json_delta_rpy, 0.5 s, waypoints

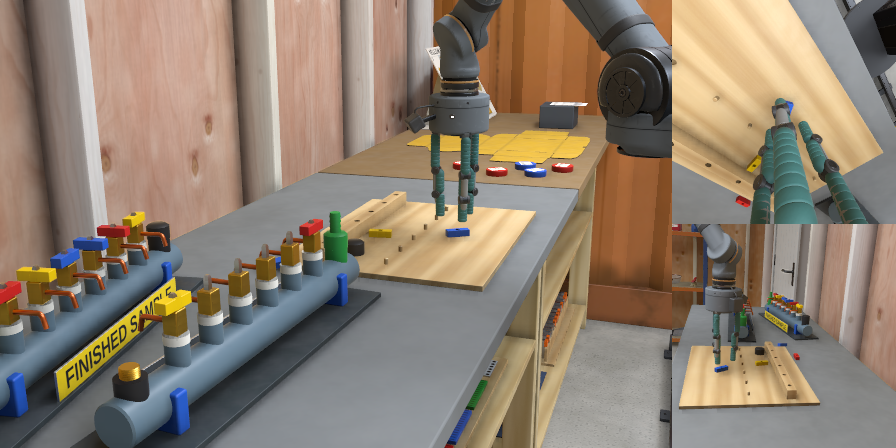R 519 -257 56, 0 0 -100, -100 -4 0, 44. Base. Camera 176 1028 397, 39 -88 -27, -92 -40 -2

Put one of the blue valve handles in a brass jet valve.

{"arm": {"position": {"x": -0.4, "y": -0.5, "z": -30.2}, "rotation": {"roll": 0.0, "pitch": 0.0, "yaw": 0.3}}}
